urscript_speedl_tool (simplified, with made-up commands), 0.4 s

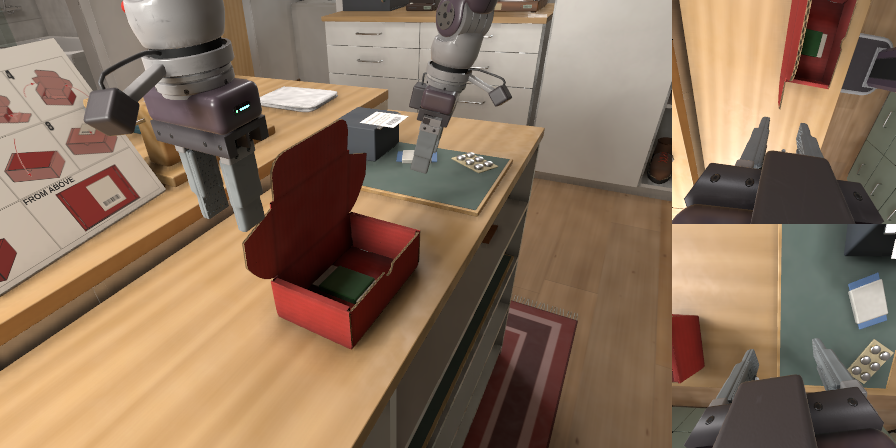R 133 315 709, -20 98 7, 35 1 94, 78. L -119 209 372, 2 100 5, 83 1 -56, 40. Base. Camera 407, -4 53 84, 100 7 0

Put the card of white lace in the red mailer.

right: speedl(in_tool([0.048, 0.311, 0.041, 0.06, -0.02, -0.28]), a=5)
right: rq_move(43)
left: speedl(in_tool([0.001, 0.000, 0.000, 0.00, 0.00, 0.00]), a=5)
left: rq_move(146)
set_base([0.000, 0.000, 0.000])
